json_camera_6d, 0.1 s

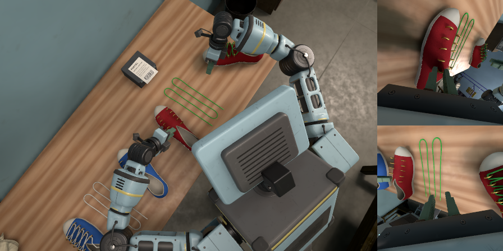R 90 -240 1083, -15 57 81, 31 -75 59, 26. L -72 30 1091, 48 -35 80, 37 -75 -55, 15. Base. Camera 1175, 1 -19 -98
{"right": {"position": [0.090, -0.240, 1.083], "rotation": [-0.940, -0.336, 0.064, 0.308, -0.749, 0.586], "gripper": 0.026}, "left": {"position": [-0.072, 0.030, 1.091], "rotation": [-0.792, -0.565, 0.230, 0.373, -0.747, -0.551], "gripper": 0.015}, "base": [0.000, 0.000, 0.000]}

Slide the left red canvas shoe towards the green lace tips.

{"right": {"position": [0.090, -0.240, 1.083], "rotation": [-0.940, -0.336, 0.064, 0.309, -0.750, 0.585], "gripper": 0.026}, "left": {"position": [-0.064, 0.032, 1.095], "rotation": [-0.791, -0.566, 0.233, 0.371, -0.746, -0.553], "gripper": 0.000}, "base": [0.000, 0.000, 0.000]}
